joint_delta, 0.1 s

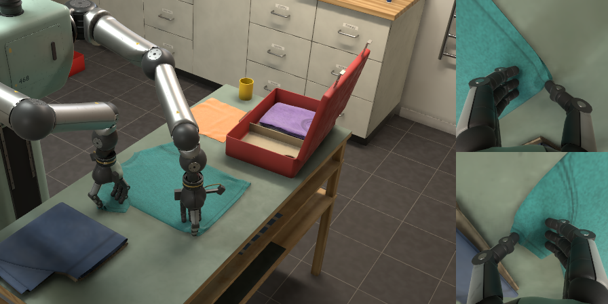R joints 91 7 -115 108 -67 -6 113, 387 -3 21, -1 -3 -100, 23 97 -3, 44, tips 0 -31 145, 23 30 146, 0 30 147, -23 30 146. L joints 86 1 -115 43 -67 14 -88, 665 68 21, 3 -2 -100, 71 -70 3, 44, tips 0 31 145, 23 -30 147, 0 -30 146, -23 -30 147. Torso joints 743. Base. Camera 1435 -948 1190, -44 69 -58, 82 57 5

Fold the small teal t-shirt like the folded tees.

R493498496492504496495501i500500500m500500500r500500500 L493493494484505505495501t500500500i500500500m500500500r500500500 B500500500
